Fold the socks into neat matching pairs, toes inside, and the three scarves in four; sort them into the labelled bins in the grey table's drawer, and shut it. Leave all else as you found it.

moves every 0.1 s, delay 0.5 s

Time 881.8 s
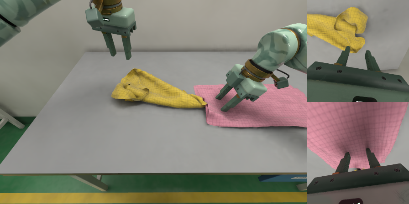C547 R556585321474597500500500400046e619542267 L469550344501599513407496537044e416520294 E500548

L493500498503513500500
L493501497502513500500
L493501497502513501500
L494501497503513501500
L493502496503514501500
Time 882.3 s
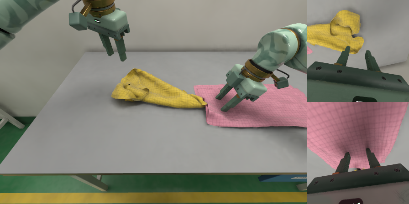C547 R556585321474597500500500400046e619542267 L466551344503598517418492556044e411524293 E500548

L493502496502514501500
L493501496502514501500e492513498
L493501495503513501497
L494503495503513501500
L494502495503514501500
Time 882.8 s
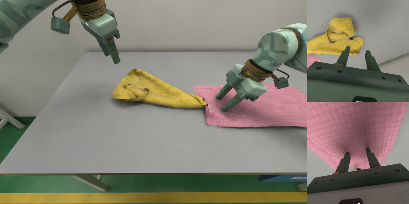C547 R556585321474597500500500400046e619542267 L462552342507598521435488575044e406529291 E500548

L493502494502514501500
L493503494502514500500
L494503494503514500500
L494503494503513501500
L494503494502513501500
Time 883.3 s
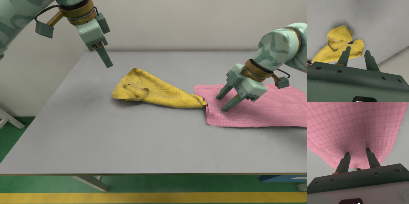C547 R556585321474597500500500400046e619542267 L458553339511596524458483589041e401535290 E500548

L494503494503513501500
L494505493505511500500e493518493
L495507492508509499497
L496511491509508499500
L495514490508507499500
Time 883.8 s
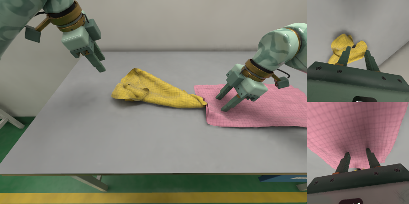C547 R556585321474597500500500400046e619542267 L455554336517595525483478596041e396541287 E500548

L495516489508507499500
L496517488508507499500
L497517488507507499500
L497517489506507499500
L496516489506506499500e497529482
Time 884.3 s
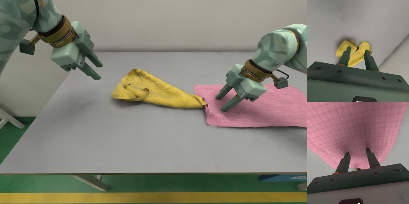C547 R556585321474597500500500400046e619542267 L452560332523591534500465594038e391554282 E500548

L497515489506505499497
L498514491505505500500
L498511492505504500500
L499506495
L500502498
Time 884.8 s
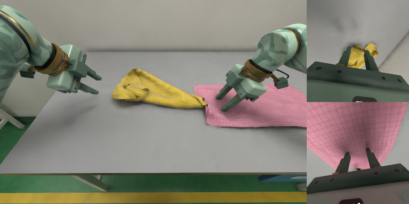C547 R556585321474597500500500400046e619542267 L450569326530585543511452587038e387569272 E500548

hold
hold
L504500496502502500500
L508501492505503501500
L511501491507503501500
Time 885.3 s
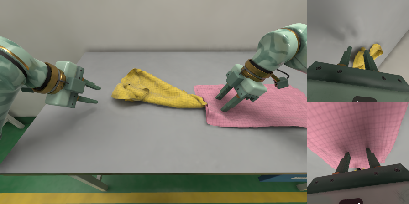C547 R556585321474597500500500400046e619542267 L449574322533582547515446583035e386577265 E500548

L513501491508503501500
L513500492509504501500
R500499499 L500500500500500500503
L500499499
R500500500
hold
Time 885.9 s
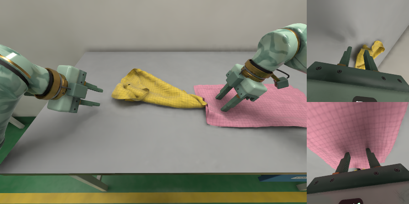C547 R556585321474597500500500400046e619542267 L453575319534578552519440577035e388581263 E500548

hold
L500500500500500500482
hold
L501500499
hold
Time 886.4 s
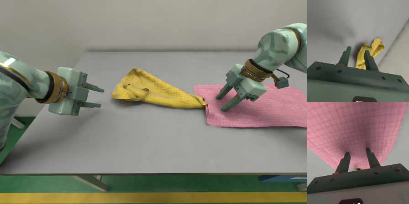C547 R556585321474597500500500400046e619542267 L453574319534577554520438576038e388581263 E500548

hold
L500500499500500500480
hold
hold
hold
hold
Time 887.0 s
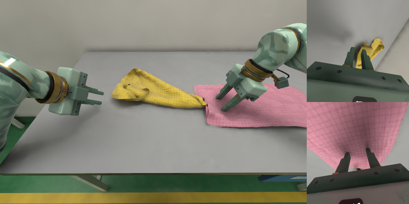C547 R557585321474597500500500400046e619542267 L453574319534577554520438576020e388581263 E500548

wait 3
Le497496500
L501500500e485483499
Le475469498
L500499499e474465497
Le477464496
Le481465496
